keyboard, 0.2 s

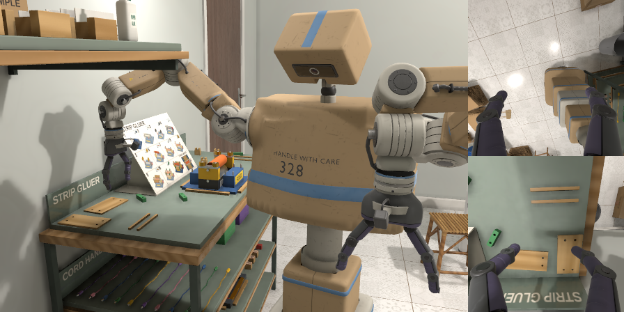R -388 408 1314, 1 100 0, -36 1 -93, 86, tips 0 -52 146, 0 51 147. L 251 359 623, 0 100 0, -87 0 49, 126, tips 0 75 146, 0 -74 147. Base. Camera 1354, 0 24 97, 100 1 0

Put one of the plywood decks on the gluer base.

R> a9 f4 s4 q8 z8 thumb 0 -2 0 index 0 3 0
